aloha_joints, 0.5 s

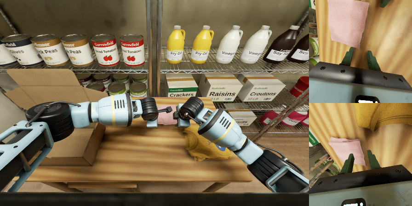R joints 53 24 -49 96 -146 85 137, 533 -127 889, 38 12 -92, -92 1 -38, 40. L joints 85 14 -96 84 54 -66 -13, 530 -2 887, 38 -13 -92, -92 1 -38, 40. Torso joints 501. Base. Head 0 44. Camera 118 0 1429, 72 0 -69, 0 -100 0
[1.483, 0.240, -1.674, 1.468, 0.937, -1.152, -0.221, 0.36, 0.919, 0.418, -0.861, 1.667, -2.545, 1.477, 2.391, 0.37, 0.501, 0.000, 0.000, 0.000, 0.001, 0.768]

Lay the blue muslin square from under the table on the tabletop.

[1.486, 0.241, -1.673, 1.472, 0.943, -1.158, -0.221, 0.36, 0.921, 0.419, -0.859, 1.673, -2.540, 1.487, 2.392, 0.37, 0.501, 0.000, 0.000, 0.000, 0.001, 0.768]
